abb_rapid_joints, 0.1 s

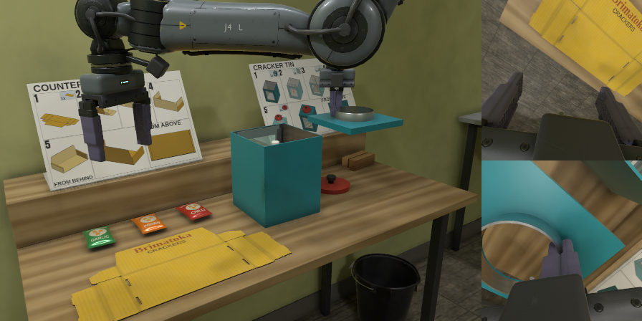R joints 71 47 -113 100 -55 -19 30, 390 -264 1075, 0 0 -100, 94 34 0, 5. L joints 20 7 15 79 7 -100 -24, 527 409 1134, 0 0 -100, 0 -100 0, 94. Torso joints 772. Base. Camera -4 863 1320, 51 -80 -31, -85 -53 -3
T_ROB_R: MoveAbsJ [71.3,46.5,-113.4,99.9,-55.0,-18.8,30.3], vmax, fine, tool0;
T_ROB_R: g_MoveTo 4.6;
T_ROB_L: MoveAbsJ [20.3,7.2,15.1,78.6,7.4,-100.1,-23.9], vmax, fine, tool0;
T_ROB_L: g_MoveTo 94.0;
Set_torso [771.6];
Set_base [0.0,0.0,0.0];

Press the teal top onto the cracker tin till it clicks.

T_ROB_R: MoveAbsJ [73.6,41.0,-110.3,98.7,-60.6,-17.0,36.2], vmax, fine, tool0;
T_ROB_R: g_MoveTo 0.0;
T_ROB_L: MoveAbsJ [20.3,7.2,15.1,78.6,7.4,-100.1,-24.0], vmax, fine, tool0;
Set_base [0.1,0.0,0.0];
